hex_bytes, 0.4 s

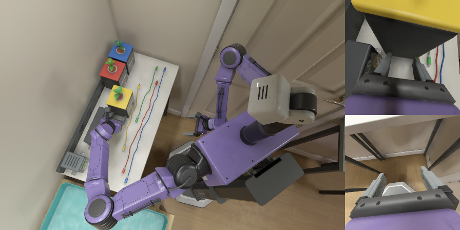R 184 1148 340, -66 74 15, 22 0 98, 94. L -194 1076 356, 18 74 64, 96 0 -27, 58. Base. Camera 1967, 8 94 33, 100 -8 0

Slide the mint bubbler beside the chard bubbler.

80080080080080080000085480382C80080080062C800800803
